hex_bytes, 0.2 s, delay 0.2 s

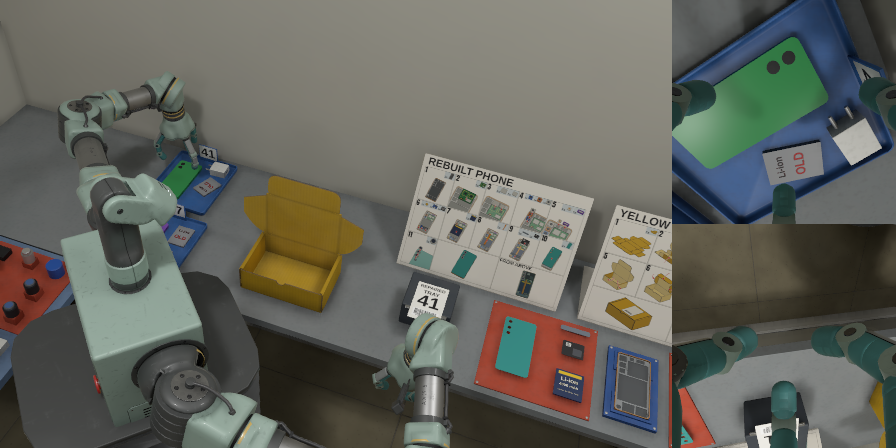R 195 1190 746, -10 97 24, -61 -25 75, 40, tips 0 -28 147, 25 14 146, -24 14 146. L -365 1265 1528, 5 99 12, 36 -13 93, 100, tips 0 60 147, 49 -28 148, -50 -29 148. Base. Camera 2151, 4 71 71, 100 -6 0

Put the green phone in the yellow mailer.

800800800800800800B7D8008008008008008008008008008007FB7FB80080080033B800800800800800800800800800800800800
